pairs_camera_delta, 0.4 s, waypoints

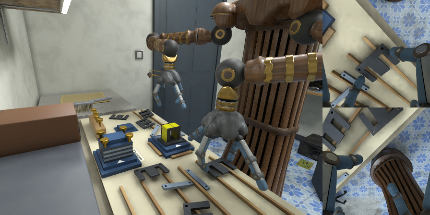R 39 -29 998, -2 95 31, 87 -13 47, 88, tips 0 -53 179, 146 0 158, 0 54 179, -145 0 159. L 185 175 588, -2 95 31, 87 -13 48, 88, tips 0 54 178, 146 0 158, 0 -54 179, -146 0 158. Camera 391, 2 -95 -31

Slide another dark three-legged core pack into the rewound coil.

R: position x=+0 y=-1 z=+0 rotation rx=-0.1 ry=+0.0 rz=+0.0 grip=+1 thumb thumb_x=+0 thumb_y=+0 thumb_z=+0 index index_x=+0 index_y=+0 index_z=+0 middle middle_x=+0 middle_y=+1 middle_z=+0 ring ring_x=-2 ring_y=+0 ring_z=-1 | L: position x=+0 y=+0 z=-1 rotation rx=-0.1 ry=-0.1 rz=+0.1 grip=-17 thumb thumb_x=+0 thumb_y=-10 thumb_z=+0 index index_x=+0 index_y=+0 index_z=+0 middle middle_x=+0 middle_y=+10 middle_z=+0 ring ring_x=+0 ring_y=+0 ring_z=+0
